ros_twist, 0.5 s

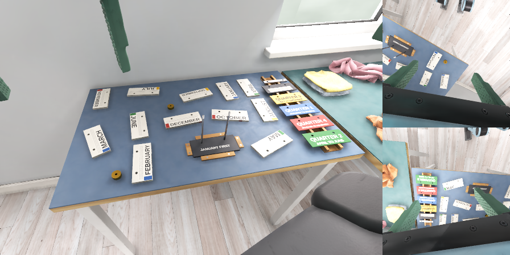R 333 -497 1149, 0 0 -100, 0 100 0, 110. L 432 -7 1147, 0 0 -100, 0 100 0, 110. Base. Head -28 45. Camera 207 -39 1244, 62 -34 -70, -47 -88 0

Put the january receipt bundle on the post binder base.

right_twist: {linear: {x: 0.000, y: 0.000, z: 0.000}, angular: {x: 0.00, y: 0.00, z: 0.00}}
right_gripper: {position: 0.110}
left_twist: {linear: {x: 0.001, y: 0.001, z: 0.001}, angular: {x: 0.00, y: 0.00, z: 0.00}}
left_gripper: {position: 0.110}
cmd_vel: {linear: {x: 0.055, y: -0.065}, angular: {z: -0.004}}
head: {pan: 0.00, tilt: 0.00}
